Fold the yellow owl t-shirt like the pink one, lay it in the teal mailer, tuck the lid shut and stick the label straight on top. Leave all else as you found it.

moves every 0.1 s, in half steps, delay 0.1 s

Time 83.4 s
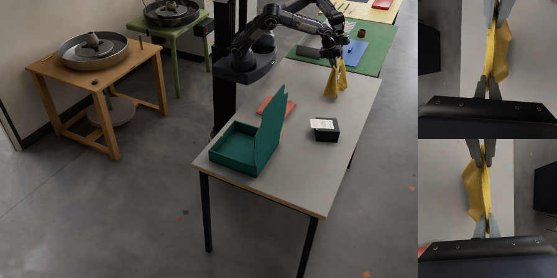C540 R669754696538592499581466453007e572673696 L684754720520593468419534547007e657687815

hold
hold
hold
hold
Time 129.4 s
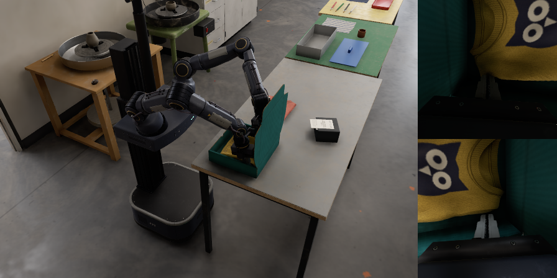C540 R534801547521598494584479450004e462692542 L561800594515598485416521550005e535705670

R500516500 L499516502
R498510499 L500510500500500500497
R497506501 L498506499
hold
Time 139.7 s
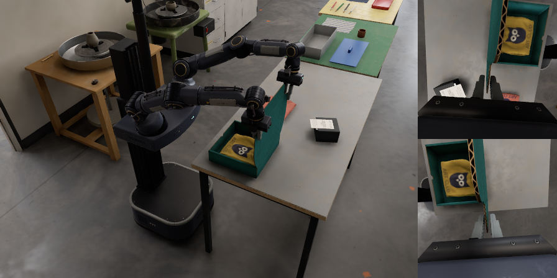C540 R540739528510598518586500450012e459690541 L582739599489598482414500551012e531699660

R497498501498500499497 L496498503498500499497
L497498501
hold
L497498501500500500500
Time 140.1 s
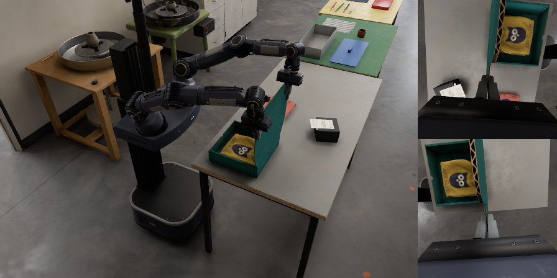C540 R540739528511598518586500450003e459690541 L582739599490598482414500551003e531698661

R497500501500500500497
hold
hold
R496498503500500500506
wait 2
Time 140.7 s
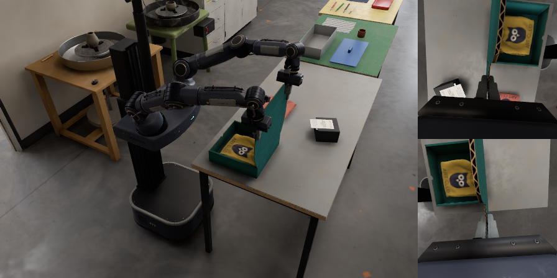C540 R540739528511598518586500450002e459690541 L582739599490598482414500551003e531698661

L496498503
hold
R495498502
hold
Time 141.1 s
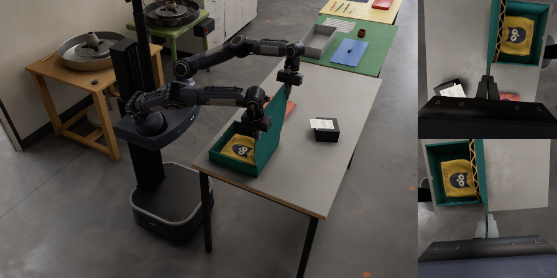C540 R540739528511598518586500450002e459690541 L582739599490598482414500551003e531698661

hold
R497498501
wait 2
R497498501500502500500 L496498503500498500500
R496498503500504500500 L496498503500496500500
R495498502500508500500e495502493 L494498503500492500500
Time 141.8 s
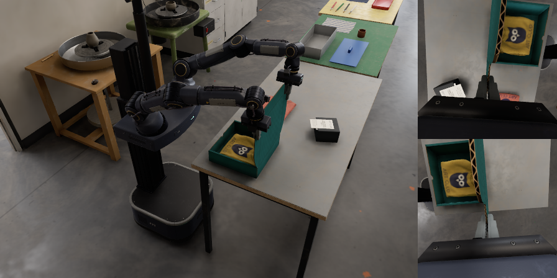C540 R540739528511598518586500449002e459690540 L582739599490598482414500550003e531698661

R494498503500512500500e490498493 L494498503500488500500e503502511
R493498505500516500500 L491498504500484500500
R493498505500520500500 L491498504500480500500
R492498507500524500500 L490498506500476500500
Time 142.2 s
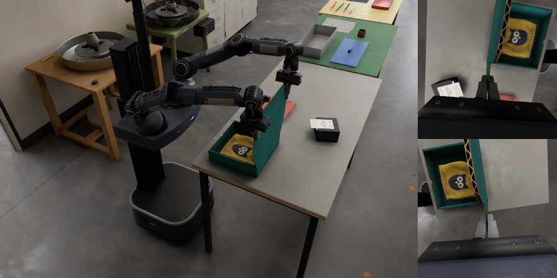C540 R539739528512598517582500442002e456688539 L581739599491598482410500543003e531697664

R491498509500528500500 L488498505500472500500
R491498509500532500500 L488498505500468500500
R490498510500534500500 L486498504500466500500
R490498510500536500500 L486498501500464500500
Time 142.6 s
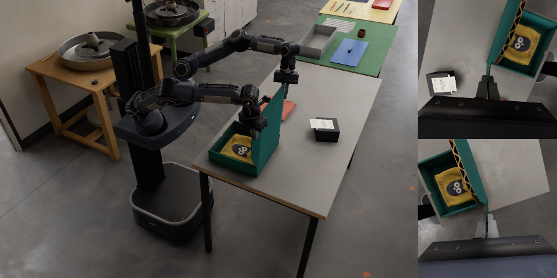C540 R538739530515598515569500427002e452684539 L579739600495598480403500525003e530694669

R492498511500538500500 L486498501500464500500
R492498511500536500500 L486498501500464500500
R492498514500536500500 L486498501500464500500
R492498514500536500500 L487498500500464500500e494490508
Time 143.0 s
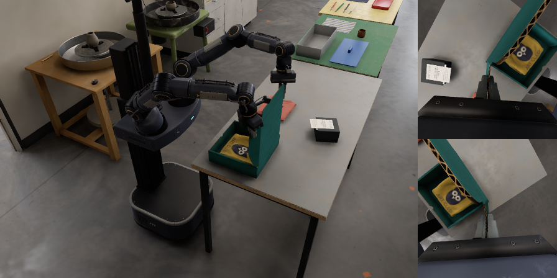C540 R536739531519598510548500412002e448679541 L577739600500598479400500499003e528690674

R495498513500536500500 L485498499500462500500e494492506
R495498513500536500500 L486498497500462500500e490488502
R497498514500536500500 L486498497500464500500e490486497
R497498514500536500500 L487498495500466500500
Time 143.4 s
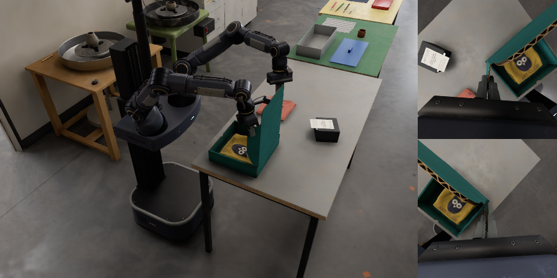C540 R535739534521598505524500403002e446676544 L574739600506598480404500473003e525687676

R499498515500536500500 L487498495500464500500
R499498515500536500500 L485498494500464500500
R500498513500534500500 L486498492500464500500
R500498513502534501500 L489496492500466500500
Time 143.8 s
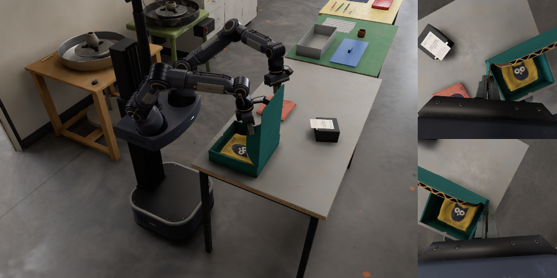C540 R535739536521598500501500400002e445673547 L572739599510598482412500452003e523683676

R501498514502534501500 L489498492500466500500
R501498514500534500500 L489498492500466500500
R501498514500536500500 L489498492500464500500
R504498514500536500500 L490498490500464500500
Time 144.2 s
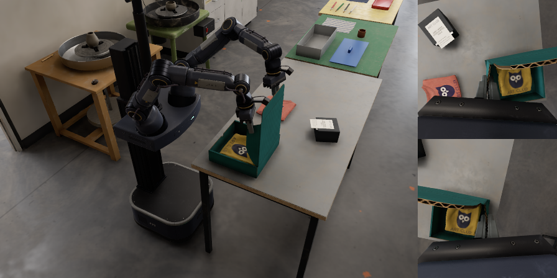C540 R536739539521598494472500404002e446671551 L570739598515598485429500429003e521681674

R504498514500534500500 L490498490500466500500
R504498514500534500500 L490498490500466500500
R505498512500534500500 L490498490500466500500
R505498512502534501500 L492498489500466500500
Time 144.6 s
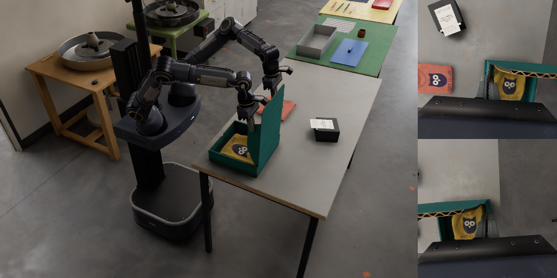C540 R537739541518598489448500415002e448670555 L569739596518598490451500413003e519679670

R508498511502534501500 L493498487500464500500e501506473
R508498511500534500500 L493498487500466500500e503506474
R508498511500534500500 L493498487500466500500e501506473
R508498511500532500500 L495498488500468500500
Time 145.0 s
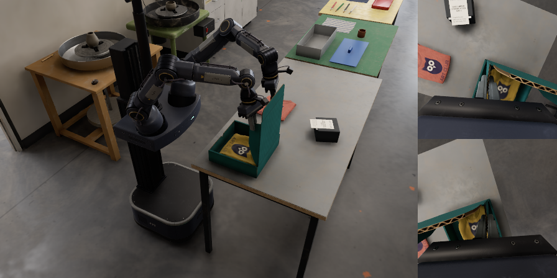C540 R538739543515598485428500431002e452671559 L568739593520598495475500403003e518679665

R506498510500530500500 L495498488500470500500
R507498508500526500500 L496498491500474500500
R505498507500522500500 L496498491500480500500
R503498506500516500500 L497498494501484498500
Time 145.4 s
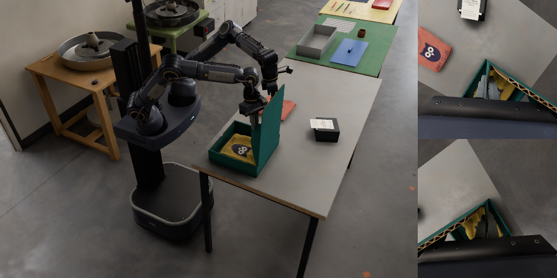C540 R540739544511598482414500449002e456672562 L567739591521598499497500400003e517679661

R503498506500514500500 L497498494501488498500
R503498504500510500500 L496498495500492500500
R503500504 L496498495500494500500
hold
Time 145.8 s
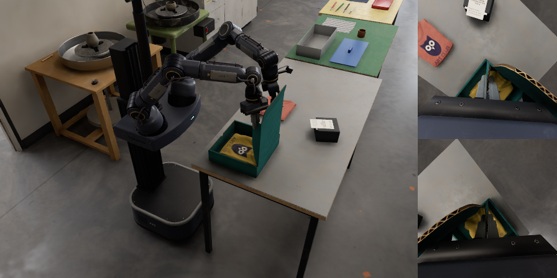C540 R541739544509598481410500457002e457673563 L568739590521598502507500400003e517680658

hold
R499500502500498500527 L496498500500504500527
R496500500500496500500 L496498503500506500500
R494500499500490500500 L498498504500512500500
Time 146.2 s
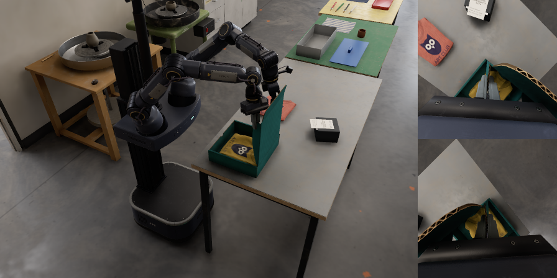C540 R541739544509598481409500457002e458673563 L568739590521598502507500400003e517680658

R492498498500484500500 L497498505500518500500
R492498498500478500500 L498498508500522500500
R490498497500474500500 L497498510500526500500
R491498495500474500500 L497498510500528500500
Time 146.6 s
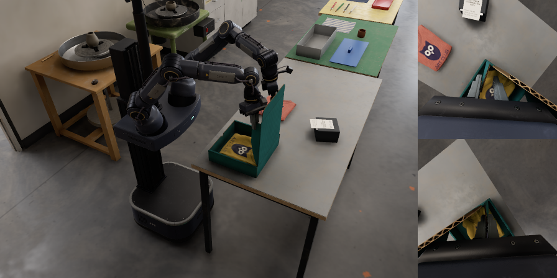C540 R540739544511598482415500448002e455672562 L568739591521598499496500400030e517679661

R491498495500474500500 L500498509500526500500
R491498495500474500500 L500498509500526500500
R491498495500472500500e486502479 L502498510500526500500
R491498495500476500500 L500498509500524500500
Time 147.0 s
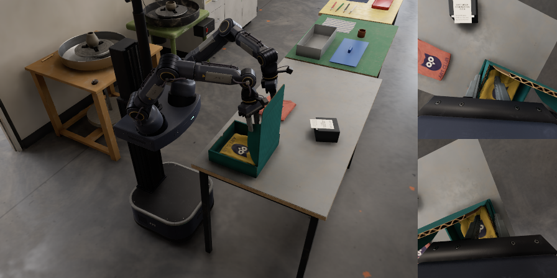C540 R538739543514598485427500432030e452671559 L568739593520598495476500403030e518678665

R493498496500480500500 L499498506500520500500
R495498497500486500500 L499498506500514500500
R496498500500492500500 L498498504500508500500
R497498501500496500500 L499498502500504500500
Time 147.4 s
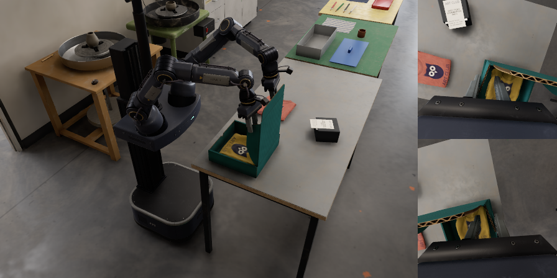C540 R537739542516598487438500422029e450671556 L568739595519598492462500408030e518678668

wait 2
R497500501
hold
R501500498 L499498497 B498501500
R504498493 L504498493 B496502500
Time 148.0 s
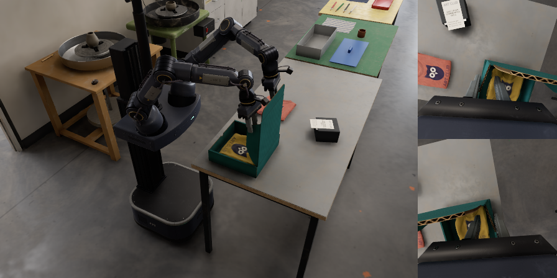C540 R537739542516598487439500421029e450671556 L568739595519598492460500408030e518679668

R507498488 L507498488 B493503500
R510498485 L509500484 B490504500
R512498482 L511500479 B488505500
R513498480 L513498480 B488506500
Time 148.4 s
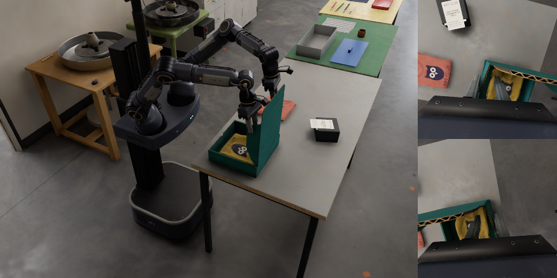C540 R537739541516598487439500421030e450672558 L568739594519598492460500408030e517680667

R516498479 L514498478 B487506500
R515500481 L513500480 B487506500
R511498483 L511498483 B489505500
R509498484 L510498485 B491504500
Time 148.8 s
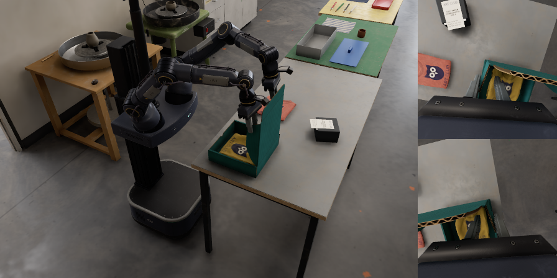C540 R537739542516598487439500421029e450676561 L568739595519598492460500408030e515684666

R507500488 L507498488 B493503500
R502500492 L502500492 B495502500
hold
R499498502
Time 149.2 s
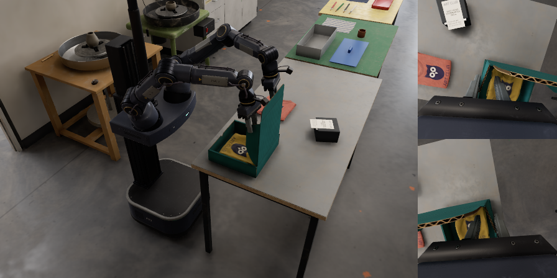C540 R537739542516598487439500421029e450678563 L568739595519598492460500408030e514686665

hold
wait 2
R497498501500500500497 L497498501500500500497
R497498501500500500497 L497498501500500500497
R497498501500500500497 L497498501500500500497
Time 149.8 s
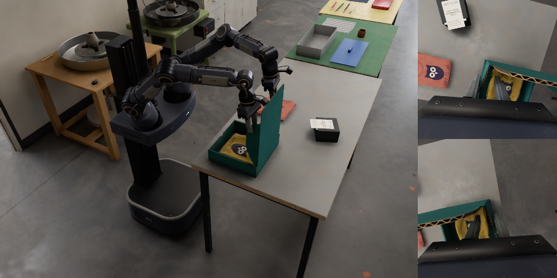C540 R537739542516598487439500421029e450678564 L568739595519598492460500408030e514686665

hold
R499498502500500500497
hold
R497498501500500500497 L497498501500500500497
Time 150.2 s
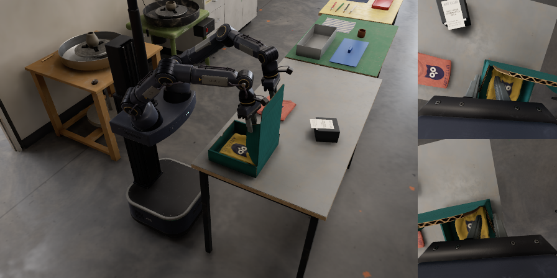C540 R537739542516598487439500421024e450678564 L568739595519598492460500408027e514686665

hold
R496498503500500500497 L497498501500500500497
hold
R499498502500500500497 L499498502500500500497
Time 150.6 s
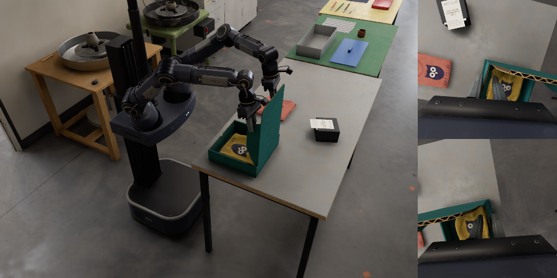C540 R537739541516598487439500421018e450678564 L568739595519598492460500408021e514686665

hold
R499500502500500500497 L497498501500500500497
hold
R496500503500500500497 L497500501498500499497
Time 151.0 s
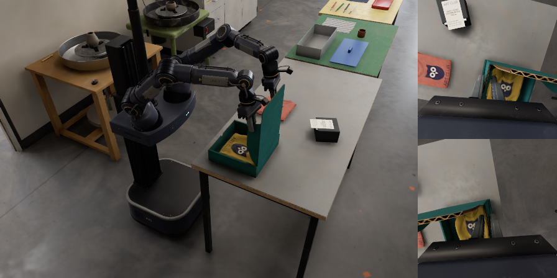C540 R537739542516598488439500421012e450678564 L568739595519598492460500408016e514686665

hold
R499498502500500500497 L497498501500500500497
L497498501
R497498501498500499497 L497498501500500500497
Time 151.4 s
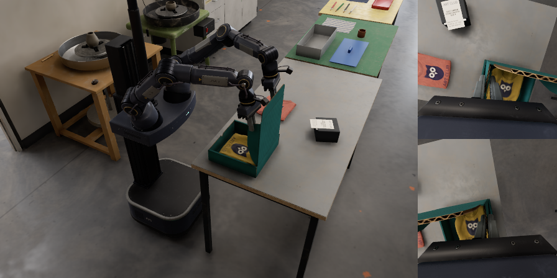C540 R537739542516598488439500420003e450678564 L568739595519598492460500408010e514686666

hold
L497498501500500500497
R499498502500500500506
hold
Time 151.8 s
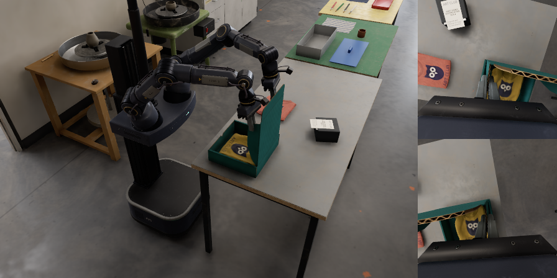C540 R537739542516598487440500420002e450678564 L568739595519598492460500408003e514686666

R498498504499502497500 L496498503499498497500
R495500504 L495498502
R493500505499502497500 L492500502499498497506
R492500507497504496500 L489500503497498496500
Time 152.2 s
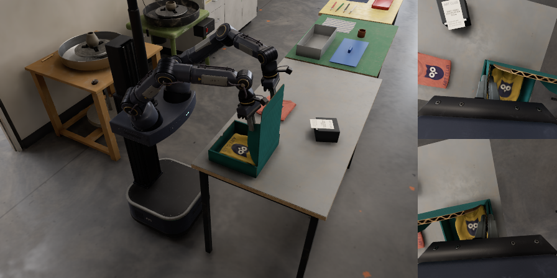C540 R537739542517598487439500421002e449677564 L568739595520598492461500408002e514685666

R489500508497504494500 L487500507497496494500
R487502511497504494500 L485500508497494494500
R484502512495506493500 L483502507495494493500
R484502512496508491500 L482504508494494490500
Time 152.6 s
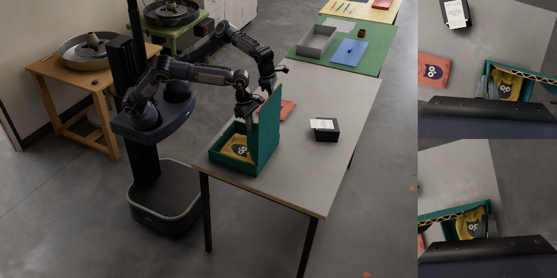C540 R535739543520597484437501422002e445674564 L566739596524597490463499407002e512682670

R482504513494508490500 L479504509494492490500
R478506515495506488500 L476504510492494489500
R475508516493504487500 L475506514491496486500
R474508518491500486500 L474508515491498486500
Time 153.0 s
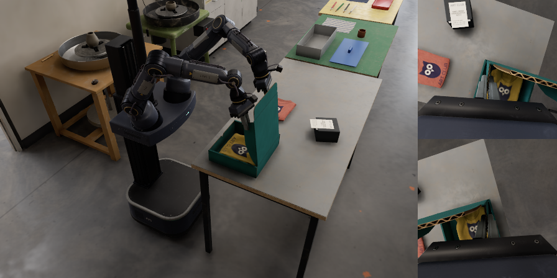C540 R531741546527594479433503426002e439668566 L562741597531594486468497405003e509677676

R474510518491500486500 L473510517491500486500
R474512518493500487500 L474510515491500486500
R475512516491500486500 L472512514491500486500
R474512515491500486500 L475512514491500486500
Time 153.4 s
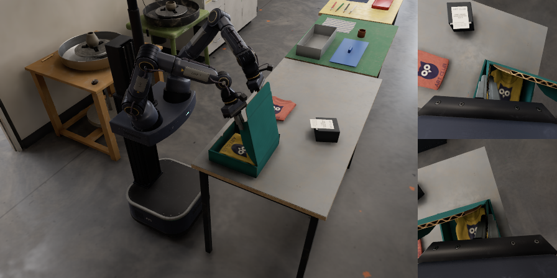C540 R526743549537589473433505426002e431663569 L557743601541589481468494405003e504671682

R474514515491500486500 L475512514494500486500
R475516516491500486500 L475514514494500486500
R476516515493500487500 L475514514491500486500
R478516515493500487500 L476516515491500486500
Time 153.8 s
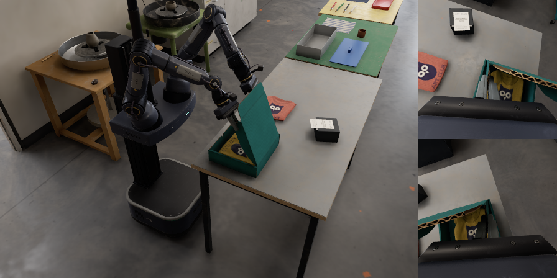C540 R521746552546583468434507425002e425660573 L552746603551583476467492406003e498667686

R476518515491500486500 L477516513491500486500
R476518515491500486500 L477516513491500486500
R476520515493500487500 L477518513492500485500e493496501
R478522515493500487500 L477520513492500485500
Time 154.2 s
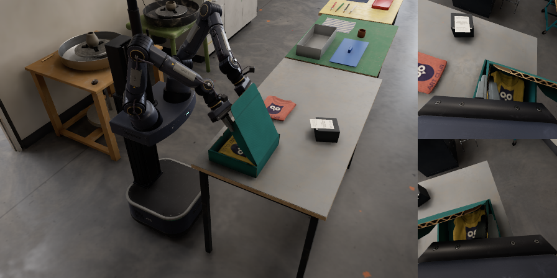C540 R517750554554575463435510425002e423657578 L547750606559575470466490406003e494664687

R479524514491500486500 L480520512491500486500
R479524514493500487500 L480520512493500487500
R478524511493500487500 L478522511493500487500
R481526510493500487500 L479524509491500486500
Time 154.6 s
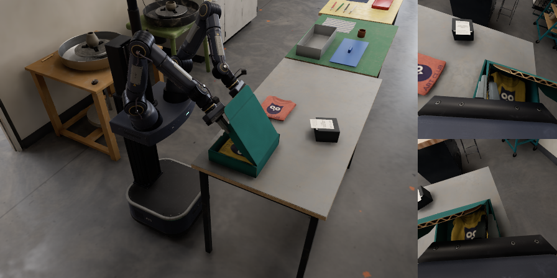C540 R513753557561567459436511424002e424656583 L544754608566567466465488407003e494664687

R481526510491500486500 L481524510491500486500
R483526511491500486500 L484524509493500487500
R485526510493500487500e538520475 L484524509493500487500
R485526510493500487500e542526468 L484526509493500487500
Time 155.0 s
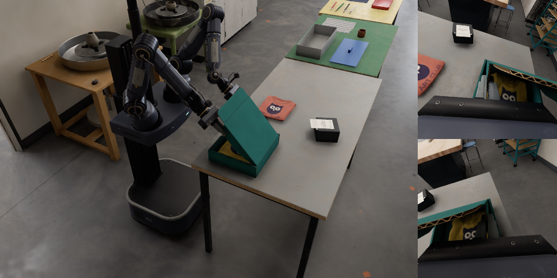C540 R509759559569556454438514423002e429659580 L539759611573556462463486408003e498667684

R486528509493500487500e546532466 L485526508492500485500
R486528509493500487500e548536469 L486526506492500485500
R486526509493500487500e551542468 L487524507493500487500
R489526508493500487500e553542469 L487524507493500487500
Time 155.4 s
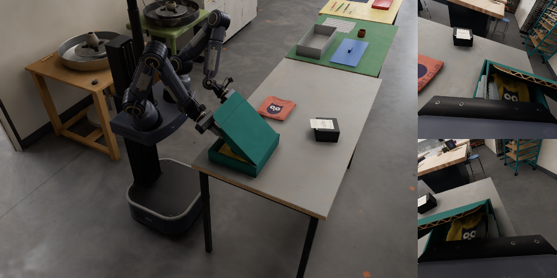C540 R506765561574546451439516422002e438665574 L536765612579546459462484409003e505673677

R492524507494500490500e551542477 L490522506495500488500
R493520505496500491500e543540482 L491520504496500491500
R493518505495498493500e535538478 L494516503496500491500
R495514504497498494500e527536476 L494514503497500494500
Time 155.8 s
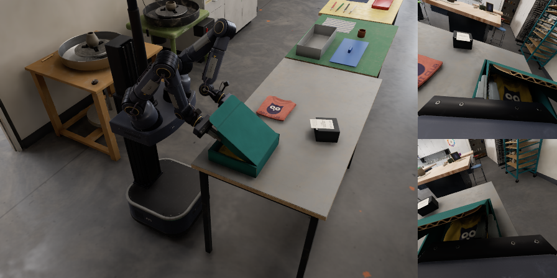C540 R504769562578537449440517422002e449674570 L534769614582536456460482410003e512681670

R496512503498500495500e519530476 L495510502498500495500
R498508504499500497500e514524482 L496508503500500496500
R499506502498500499500e508516489 L497504501
R499504502 L498502499501500498500
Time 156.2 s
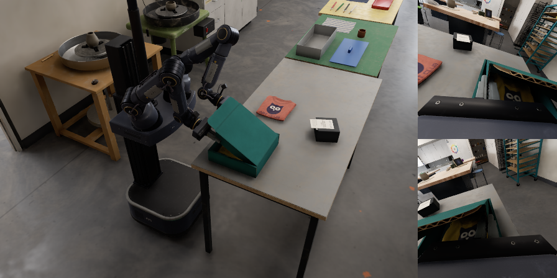C540 R503772563579532448441518421002e454680566 L533772614584531455459482411003e515686666

hold
hold
L500498500
hold
R500500500500498500527
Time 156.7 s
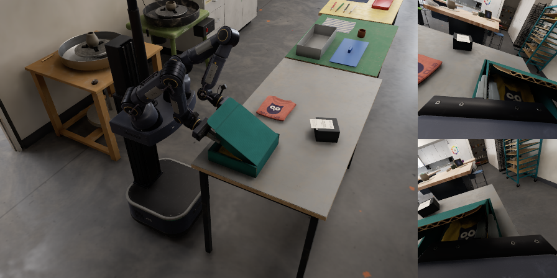C540 R503772563579531448441518421002e455681565 L533773614584531455459482411003e515687665

hold
hold
hold
R500498500
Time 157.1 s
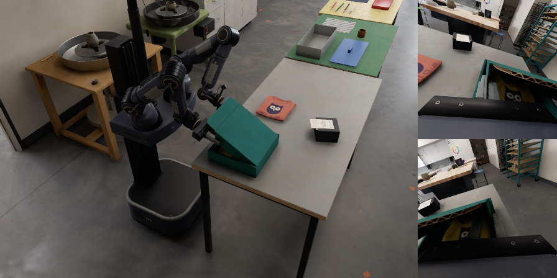C540 R503773563580531449442518421029e455681565 L533773614584531455459482411003e515687665

hold
R497498501
R494496503e496502491
R486494509499500502500e492504485
R479492514e493506480
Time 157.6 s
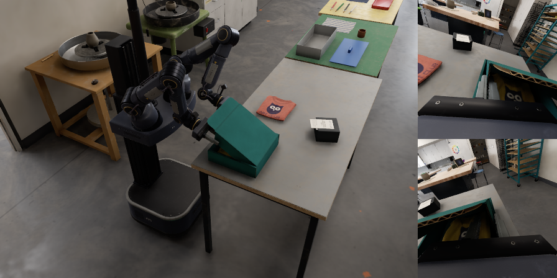C540 R502772563580531449442518421030e454681564 L533772614584531455459482411003e515687666

R472488519496498503500e493508478
R466486521495496502500e493506483
R465486520495496502500e497502494
R470490513495498502500e503498504
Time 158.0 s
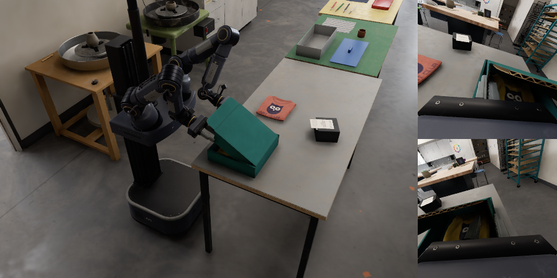C540 R497770566580531449443515419029e453683560 L533772614583531455458482411003e515687666

R477494508501498503500e490492493
R481498501513498505500e459486467
R481500492525498504500e427480445
R482500483529498504500e408478439
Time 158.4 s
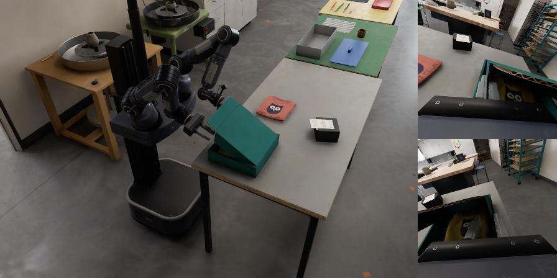C540 R492769568580535451444515419029e449681558 L533772614584531455459482411003e515687665

R482502479529498504500e396476444
R481502476529496504500e389476457
R482502479529496504506e388478467
R487500482529498504500e393486472
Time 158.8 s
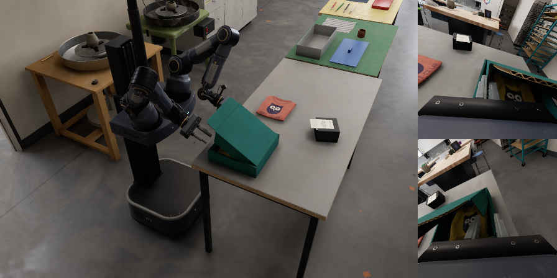C540 R488770563579548463444533424029e429677546 L533772614584531455459482411003e515687665

R491500484531500505514e399492480
R494498486531500505500e414488495
R495498488531500505507e426486503
R497498489531500505500e438492505
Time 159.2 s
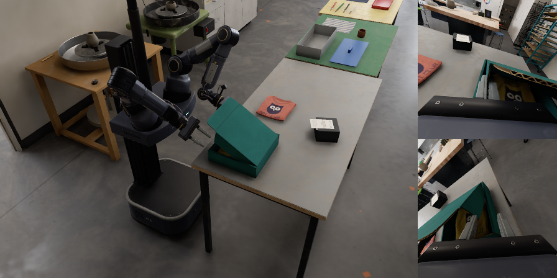C540 R487770559577558475443547433050e408674542 L533772614584531455459482411003e515687665

R499498488531502505507e445496505
R499496488531502505500e451500503
R501496489531502505507e459504501
R503496490531500505500e469504499
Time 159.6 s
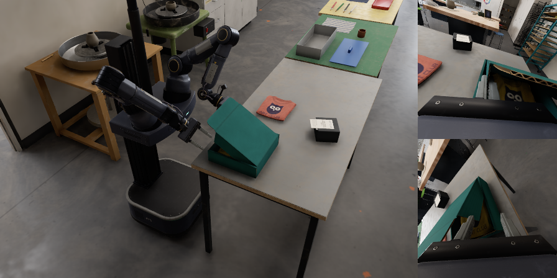C540 R487770557574566488440558446064e396673543 L533772614584531455459482411003e515687665

R506496494531500505507e479504498
R505496496529502504500e489502499
R505496498530502503507
R507498499531500501500
